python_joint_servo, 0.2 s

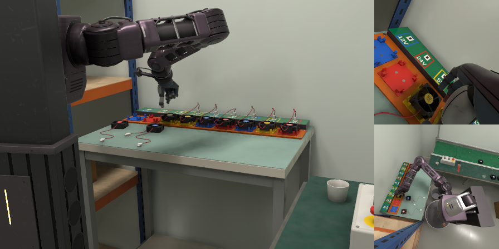R joints 103 53 -122 117 46 -56 85, 508 -186 78, 0 2 -100, 100 -4 0, 35, tips 13 7 95, 13 72 96, 5 37 63, -9 34 55, -18 33 50. Torso joints 617. Base. Camera -884 -584 379, 94 22 -25, 22 -98 -3
arm.servo_j([1.797, 0.931, -2.136, 2.042, 0.807, -0.970, 1.488])
arm.gripper.move(0.035)
arm.move_thumb(0.013, 0.007, 0.095)
arm.move_index(0.013, 0.072, 0.096)
arm.move_middle(0.005, 0.037, 0.063)
arm.move_ring(-0.009, 0.034, 0.055)
arm.move_little(-0.018, 0.033, 0.050)
torso.move(0.617)
base.move(0.000, 0.000, 0.000)

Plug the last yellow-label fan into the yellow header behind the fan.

arm.servo_j([1.808, 0.980, -2.166, 2.122, 0.771, -0.865, 1.392])
arm.gripper.move(0.021)
arm.move_thumb(0.014, 0.018, 0.091)
arm.move_index(0.014, 0.062, 0.092)
arm.move_middle(0.005, 0.036, 0.063)
arm.move_little(-0.018, 0.033, 0.049)
torso.move(0.621)
